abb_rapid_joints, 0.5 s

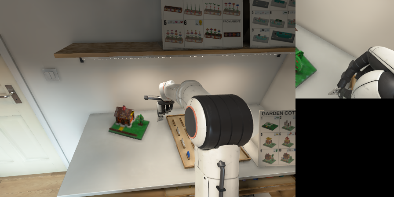R joints 1 20 96 -17 38 3, 715 1 105, -10 2 -99, 98 -15 -10, 0, tips 22 71 172, 31 87 175, 7 49 112, -13 47 96, -28 49 86. Torso joints 417. Base. Camera 31 149 705, 84 -7 -54, -9 -100 0
MoveAbsJ [0.6,20.4,95.9,-17.1,38.2,3.0], vmax, fine, tool0;
g_MoveTo 0.0;
Set_thumb [22.4,70.6,171.7];
Set_index [31.4,87.1,175.3];
Set_middle [7.0,49.2,112.0];
Set_ring [-13.0,46.8,95.6];
Set_little [-28.0,48.9,85.8];
Set_torso [417.4];
Set_base [0.0,0.0,0.0];

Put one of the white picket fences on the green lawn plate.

MoveAbsJ [-9.4,15.4,105.7,-58.3,37.3,59.8], vmax, fine, tool0;
Set_thumb [19.5,81.0,167.2];
Set_index [30.2,75.1,170.9];
Set_middle [7.9,47.3,107.9];
Set_ring [-13.4,47.0,95.4];
Set_little [-27.0,49.2,85.6];
Set_base [0.0,-0.1,0.0];
